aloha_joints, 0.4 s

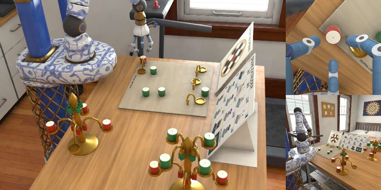R joints -69 28 -29 128 27 30 93, 320 243 100, 0 0 -100, 27 -96 0, 49, tips 0 -32 147, 28 16 147, -28 16 147. Torso joints 575. Base. Camera 833 -1457 1050, -24 78 -58, 97 25 -6
[-1.198, 0.497, -0.506, 2.230, 0.477, 0.518, 1.618, 0.35, 0.000, -0.032, 0.147, 0.028, 0.016, 0.147, -0.028, 0.016, 0.147, 0.575, 0.000, 0.000, 0.000]

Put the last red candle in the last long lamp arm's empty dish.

[-1.090, 0.616, -0.379, 2.232, 0.586, 0.388, 1.519, 0.29, 0.000, -0.027, 0.147, 0.024, 0.014, 0.147, -0.024, 0.014, 0.147, 0.575, 0.000, 0.000, 0.000]
